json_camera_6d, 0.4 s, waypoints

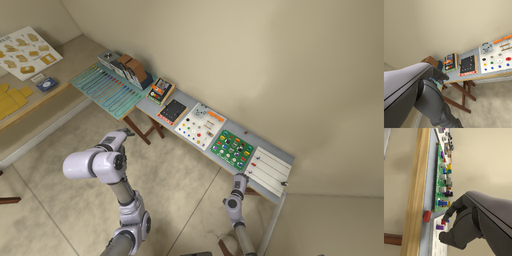R 327 324 808, 74 11 66, -12 -95 29, 12, tips 15 28 125, 22 65 126, 5 43 74, -11 40 66, -27 38 59. L -290 81 579, -6 38 92, -5 92 -38, 96, tips 15 12 123, 26 -105 124, 5 -106 125, -16 -106 122, -40 -102 103. Base. Head -6 64. Camera 930, 0 -43 -90
{"right": {"position": [0.327, 0.324, 0.808], "rotation": [-0.660, 0.299, 0.689, -0.124, -0.948, 0.293], "gripper": 0.012, "thumb": [0.015, 0.028, 0.125], "index": [0.022, 0.065, 0.126], "middle": [0.005, 0.043, 0.074], "ring": [-0.011, 0.040, 0.066], "little": [-0.027, 0.038, 0.059]}, "left": {"position": [-0.290, 0.081, 0.579], "rotation": [0.996, 0.075, 0.038, -0.055, 0.923, -0.381], "gripper": 0.096, "thumb": [0.015, 0.012, 0.123], "index": [0.026, -0.105, 0.124], "middle": [0.005, -0.106, 0.125], "ring": [-0.016, -0.106, 0.122], "little": [-0.040, -0.102, 0.103]}, "base": [0.000, 0.000, 0.000], "head": [-0.099, 1.122]}

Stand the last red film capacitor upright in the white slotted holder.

{"right": {"position": [0.327, 0.323, 0.808], "rotation": [-0.661, 0.299, 0.688, -0.125, -0.948, 0.291], "gripper": 0.012, "thumb": [0.015, 0.028, 0.125], "index": [0.022, 0.066, 0.126], "middle": [0.005, 0.044, 0.074], "ring": [-0.011, 0.040, 0.066], "little": [-0.027, 0.038, 0.059]}, "left": {"position": [-0.290, 0.080, 0.579], "rotation": [0.996, 0.077, 0.042, -0.055, 0.922, -0.383], "gripper": 0.096, "thumb": [0.015, 0.012, 0.123], "index": [0.026, -0.105, 0.124], "middle": [0.005, -0.106, 0.125], "ring": [-0.016, -0.106, 0.122], "little": [-0.040, -0.102, 0.103]}, "base": [-0.056, -0.053, 0.197], "head": [-0.099, 1.122]}
